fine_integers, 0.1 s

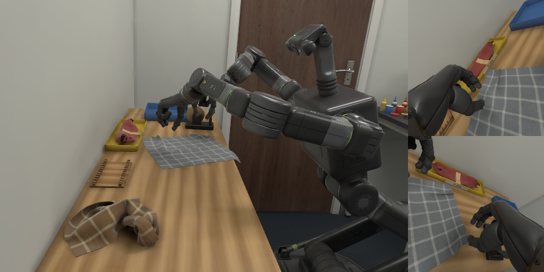R 505 -212 895, 13 0 -99, 91 -40 12, 24, tips 15 27 124, 24 66 125, 6 66 125, -10 40 66, -22 39 59. L 634 -58 896, 14 -14 -98, -81 55 -19, 24, tips 15 -27 125, 24 -66 125, 6 -66 125, -10 -40 66, -22 -39 60. Base. Camera 627 1052 1231, -10 -94 -32, -99 9 6
50492,-21249,89531,25689,16742,1664,2413,1513,2708,12410,2396,6625,12531,648,6618,12512,-980,4035,6576,-2173,3950,5916,63388,-5821,89650,-14344,27159,-2881,2383,1490,-2739,12460,2391,-6620,12547,601,-6624,12504,-1017,-4003,6582,-2167,-3928,5965,0,0,0

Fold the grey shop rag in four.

51451,-21811,90710,24668,18302,2029,2450,1540,2638,12481,2387,6682,12539,673,6674,12549,-982,4037,6575,-2157,3950,5927,61871,-2609,90833,-16136,26203,-2699,2365,1482,-2685,12487,2409,-6603,12544,598,-6618,12507,-1033,-4015,6500,-2140,-3929,5980,-2,-2,0
